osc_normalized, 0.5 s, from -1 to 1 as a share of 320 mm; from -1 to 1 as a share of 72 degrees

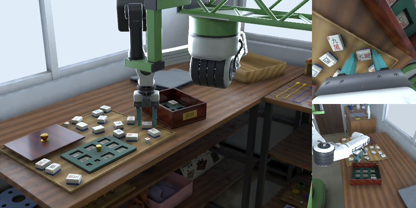R 685 -108 35, 0 0 -100, -75 -66 0, 48. Base. Camera -253 926 675, 60 -70 -38, -76 -65 -1

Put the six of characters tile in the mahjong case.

[-0.001, 0.001, -0.008, 0.000, 0.000, 0.000, 0.40, 0.000, 0.000, 0.000]
